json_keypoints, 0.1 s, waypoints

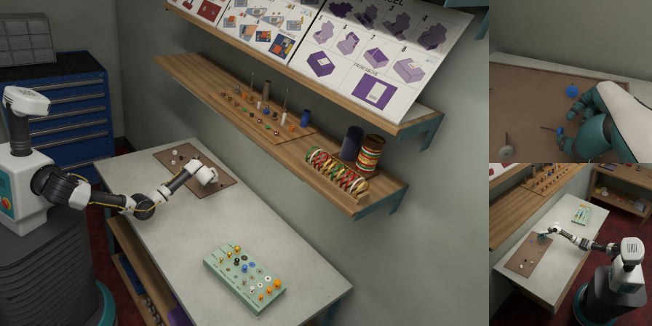R 712 -352 43, 19 61 -77, 96 -29 0, 13, tips 15 27 124, 15 66 125, 6 43 73, -10 40 65, -22 39 59. Base. Camera -542 -1161 1189, 75 35 -57, 50 -86 13
{"arm": {"points": [689.5, -424.9, 135.2, 696.5, -346.7, 42.9, 728.2, -356.4, 43.1], "thumb": [15.3, 26.7, 124.2], "index": [15.4, 66.5, 125.1], "middle": [6.3, 43.4, 73.5], "ring": [-10.0, 40.1, 65.5], "little": [-21.7, 38.9, 59.1]}, "base": [0.0, 0.0, 0.000]}

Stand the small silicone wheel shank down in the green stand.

{"arm": {"points": [691.3, -411.9, 117.1, 699.4, -334.0, 24.7, 731.5, -344.3, 25.0], "thumb": [15.3, 25.8, 124.2], "index": [15.4, 67.5, 125.1], "middle": [6.3, 43.4, 74.5], "ring": [-10.0, 40.1, 66.5], "little": [-21.2, 39.4, 58.8]}, "base": [-0.1, 0.2, 0.001]}
